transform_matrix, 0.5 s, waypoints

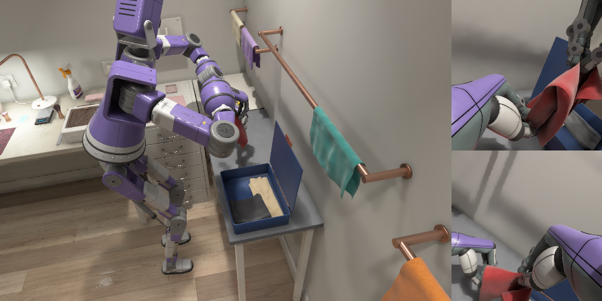R 412 -39 998, 0 0 -100, 100 10 0, 0, tips 14 39 125, 21 52 126, 3 52 126, -12 47 122. L 414 -8 877, -24 -79 -57, -96 29 0, 0, tips 15 -36 126, 22 -50 126, 4 -49 127, -12 -47 122. Base. Camera 232 -1134 1757, 8 75 -65, 99 -16 -6
right matrix: -0.098 0.995 -0.004 0.412 0.995 0.098 0.000 -0.039 0.000 -0.004 -1.000 0.998; gripper: 0.000; thumb: 0.014 0.039 0.125; index: 0.021 0.052 0.126; middle: 0.003 0.052 0.126; ring: -0.012 0.047 0.122
left matrix: -0.164 -0.958 -0.235 0.414 -0.549 0.286 -0.785 -0.008 0.819 0.001 -0.573 0.877; gripper: 0.000; thumb: 0.015 -0.036 0.126; index: 0.022 -0.050 0.126; middle: 0.004 -0.049 0.127; ring: -0.012 -0.047 0.122
base: 0.000 0.000 0.000

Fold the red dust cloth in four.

right thumb: 0.016 0.051 0.121; index: 0.020 0.043 0.123; middle: 0.004 0.049 0.124; ring: -0.012 0.048 0.122
left matrix: -0.175 -0.950 -0.258 0.416 -0.559 0.311 -0.769 0.000 0.811 0.009 -0.586 0.881; thumb: 0.016 -0.050 0.122; index: 0.021 -0.041 0.123; middle: 0.005 -0.044 0.125
